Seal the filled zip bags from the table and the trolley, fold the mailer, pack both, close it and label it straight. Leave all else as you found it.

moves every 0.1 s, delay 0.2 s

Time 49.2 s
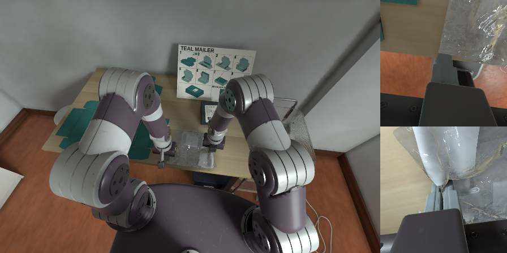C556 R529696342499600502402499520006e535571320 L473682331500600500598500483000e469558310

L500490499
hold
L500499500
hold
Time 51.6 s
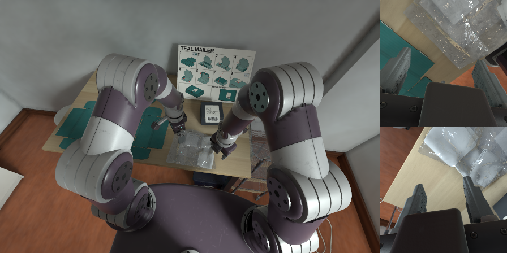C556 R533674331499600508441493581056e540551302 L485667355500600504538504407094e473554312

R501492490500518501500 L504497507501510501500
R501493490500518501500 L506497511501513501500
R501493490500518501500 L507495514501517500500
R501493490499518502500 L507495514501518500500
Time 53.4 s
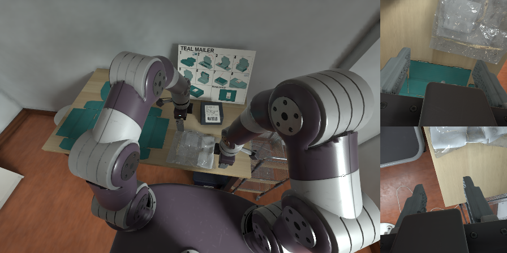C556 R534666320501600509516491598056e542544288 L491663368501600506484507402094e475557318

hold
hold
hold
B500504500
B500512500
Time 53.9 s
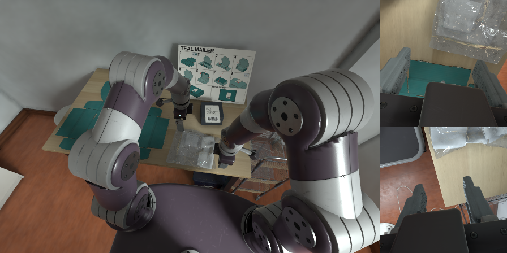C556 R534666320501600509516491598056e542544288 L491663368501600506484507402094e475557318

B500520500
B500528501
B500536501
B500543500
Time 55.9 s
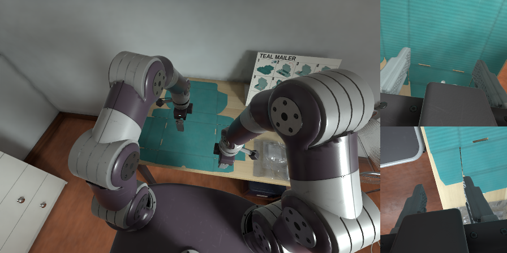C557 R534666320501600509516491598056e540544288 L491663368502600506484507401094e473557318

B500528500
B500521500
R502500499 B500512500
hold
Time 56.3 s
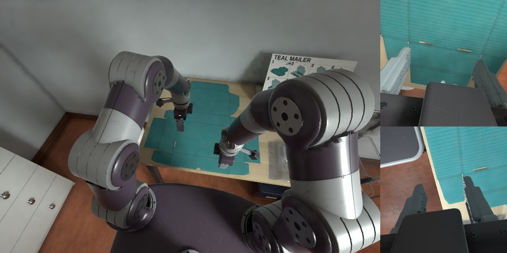C557 R534666320501600509516491598056e542544288 L491663368502600506484507402094e475557318

hold
R498503498501500500538 L505516501499500501500
R493506497502500500500 L507533504498499501500
R490507498502500500500 L507540505497499500500
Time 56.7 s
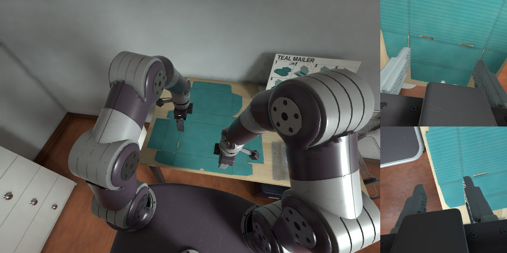C556 R533666320501600509516491598056e541544288 L491664369501600507484507402094e476559320

R491507497502500500500 L508539504497499500500
R491507497502500500500 L509538504498499500500
R492507496502500500500 L509538504498499501500
R492507496502499500500 L505535502
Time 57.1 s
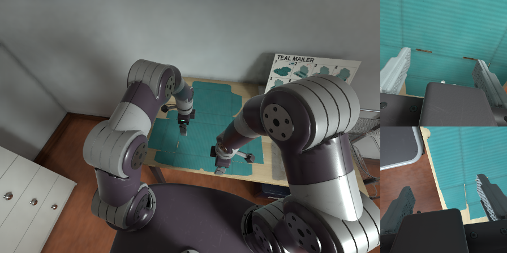C557 R530669319502599512516488598094e539548287 L495681371500600501485501401094e481572329

R492508496502499500500 L501530500
R492507496502500500500 L500519499
R491507496502500500500 L500509499
R491507497502500500500 L500505499
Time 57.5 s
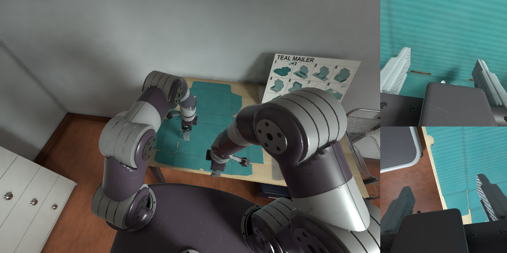C557 R526673317502599515515485598094e537552284 L496695372499600499486499401094e483582334

R491508497502500500500 L500505499
R489510496503500500500 L500506499
R487512496503499500500e494515492 L500508499e501505503
R491508497502499500500e495509496
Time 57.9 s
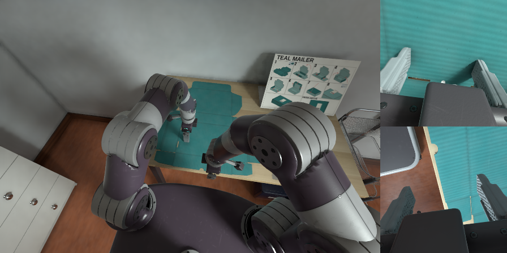C556 R523677317503598518515482597094e536557282 L497697373500600501486501401093e483584335

R497503499e497503500
hold
hold
hold
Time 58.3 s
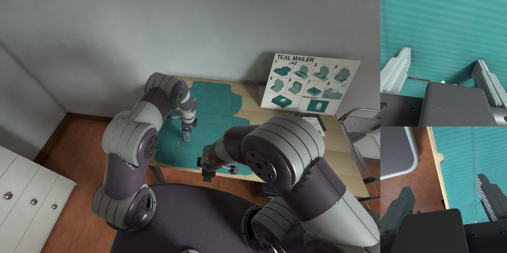C556 R520679316503598521514479597094e535559281 L497696373500600501486501401093e483583335

hold
R500499502
R499499503
hold
R500500501
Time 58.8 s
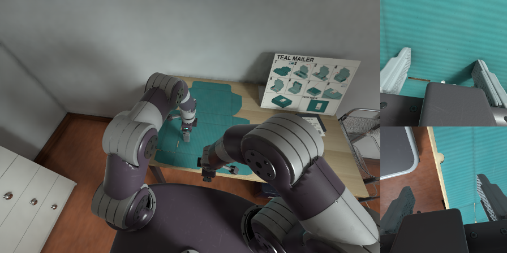C556 R519679316503598521514479597094e534559282 L497696373500600501486501401093e483583335

hold
hold
L498508489
L496508480
L495507473
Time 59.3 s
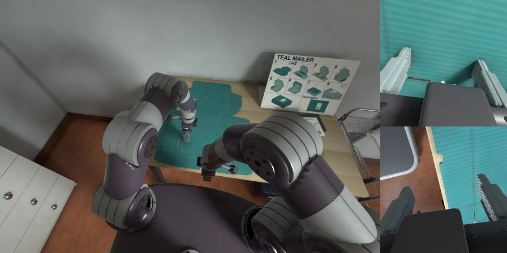C556 R519679316503598521514479597094e534559281 L497696372500600501486501401092e483582334

L495507473
L496507482
L497507491
hold
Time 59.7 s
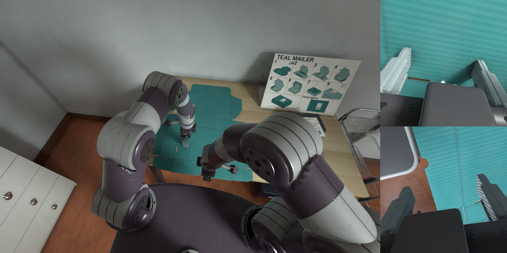C556 R519679316503598521514479597094e534559282 L495696364500600501486501401093e483579332

hold
R501520504505500499500
R502540508509500498500
R502544508508500499500e493543505 Le501505503
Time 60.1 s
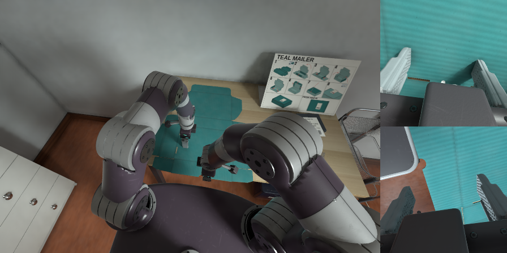C556 R519683317503597523514477596094e535563280 L495697364500600501486501401093e483579331

R500536506505500500500e486529517 Le501505504
R499521505e490516514
R500507506e496506508
R501500506e500501505
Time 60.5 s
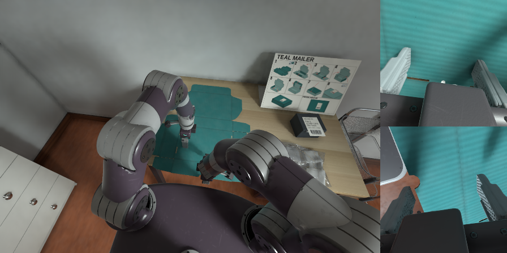C556 R520698320505595530514470594094e531576285 L495696363500600501486501401093e483578331

R501498505e500499504
R500493504e498493505 Le499506499
R500487503e500487502
R501482504
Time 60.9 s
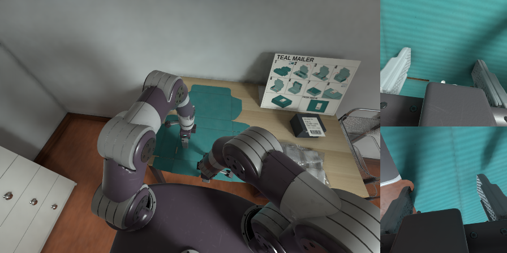C556 R520697322504595530514470594094e530576287 L495697364500600501486501401093e483579332

R501479506
R501479509
R501478512
R501480516
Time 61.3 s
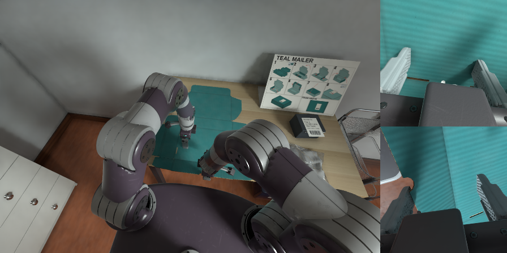C556 R521690324504595530514470594094e531569288 L495698364500600501487501401093e483580332

R501482519
R502484523
R503487525
R503491525500500500500
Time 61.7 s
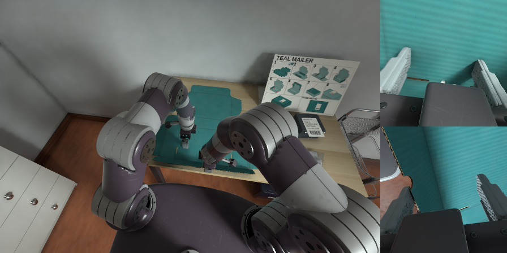C556 R522683330504596529514471595094e531562292 L495698364500600501487501401093e483580332

R503496524498500500500
R503500525497501500500
R503503526497501500500
R503507525497500501500
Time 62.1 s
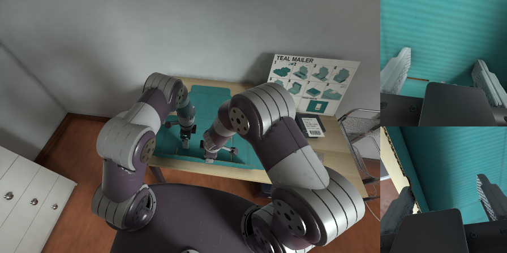C556 R523681339504597525514475596094e531559303 L495698364500600501487501401093e483580332

R503510524497500501500
R502511520497500500500
R501510517497500500500
R501509513
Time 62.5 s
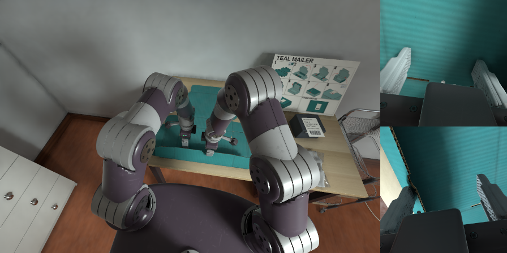C556 R525685348503598518514481597094e531562316 L495698363500600501487501401093e483580331

R500505509
R499495499
R498484490
R501474486500500500500
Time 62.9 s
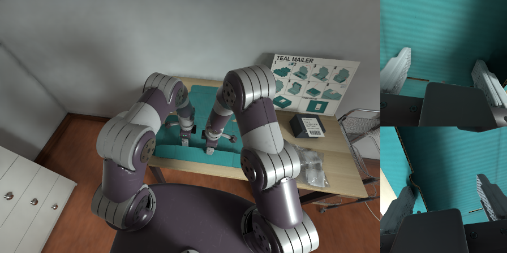C556 R525687349502599516515484598094e531564318 L495698364500600501487501401093e483580331

R504467484498500500500
R504474488497500500500
R501489493
R500498498
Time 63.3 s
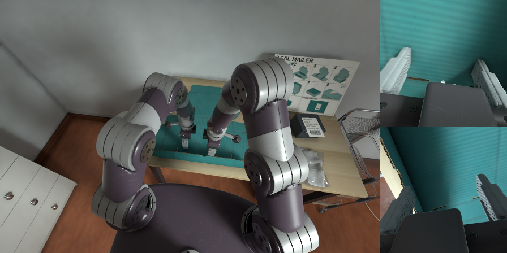C556 R526675343502599514515485598094e533553310 L495698364500600501487501401094e483580331

hold
hold
hold
R501500500500501500460
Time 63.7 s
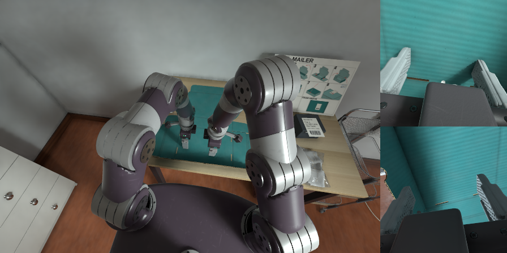C556 R526675343502599514515486598094e533553310 L495698363500600501487501401094e483580331

R510500504499506501460
R519499508497512502467
R524499511497516502500
R524499512497516501500
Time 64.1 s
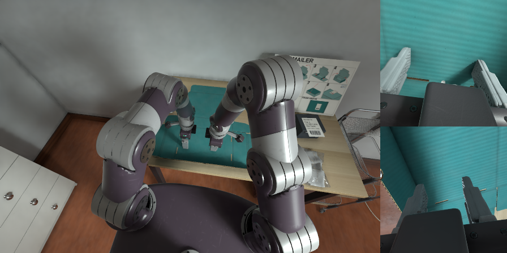C556 R530675344502599511524488596045e537553311 L495698363500600501487501401094e483580331

R524499511497516501500
R524499511497516501500
R524499511497516501500
R524499510497516501500
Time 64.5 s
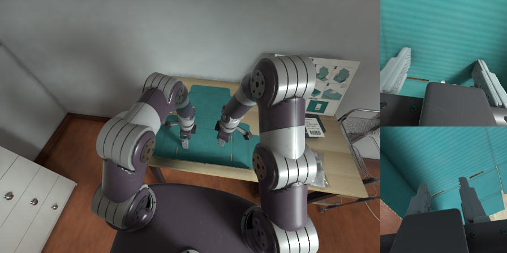C556 R541675349502600506547494588044e544555314 L495698363500600501487501401094e483580331

R523499510497515501500
R523500511497515501500
R522502514498517501500
R520505516499518501500
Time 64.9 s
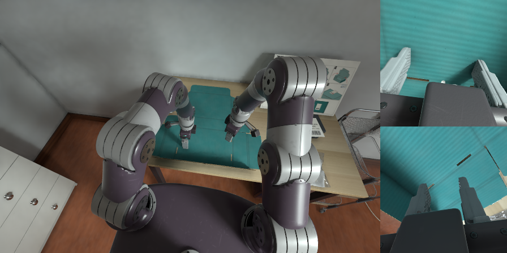C556 R551675354500600501566499575044e551558317 L495698363500600501487501401094e483580331

R518507516500518501500
R518508516500518501500
R519507516500518501500
R519507517500518501500
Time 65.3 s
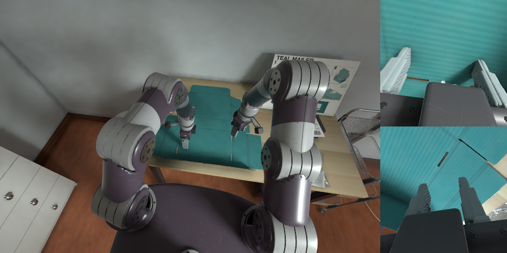C556 R560678361498600499584502554044e557563321 L495698363500600501487501401094e483580331

R518507516500517501500
R519507517500518501500
R518507517500518502500
R518507516500518502500
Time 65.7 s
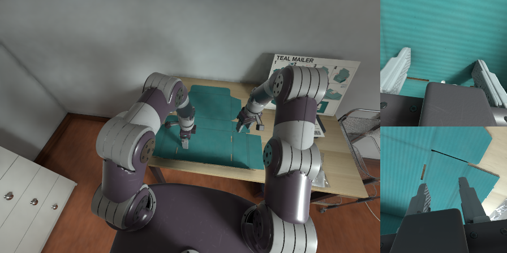C556 R568681369496600499595504529044e563570325 L495698363500600501487501401094e483580331

R519507516500518501500
R519507517500518501500
R519507517500518501500
R517510516501517501500
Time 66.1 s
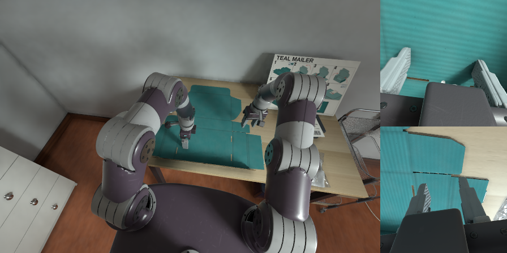C556 R576685376493600500600507502044e569578328 L495698363500600501487501401094e483580331

R509523510501510500500
R501534503
R498528500
R498516500
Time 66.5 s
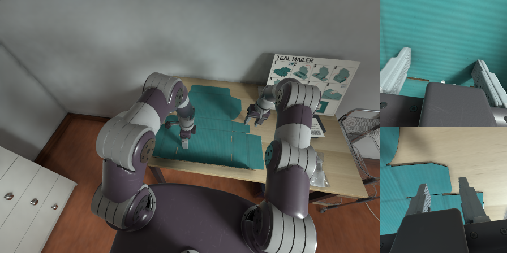C556 R581694381492600501599508486044e572589331 L495698363500600501486501401094e483580331

R498509499
R499507500
R499505500
R499504500500500500500
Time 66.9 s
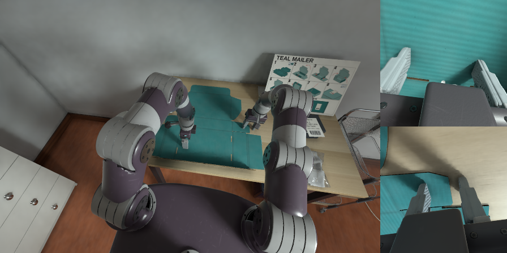C556 R581699381492600501599508487044e572593332 L495698363500600501487501401094e483580331

hold
hold
R495502501
R492501503
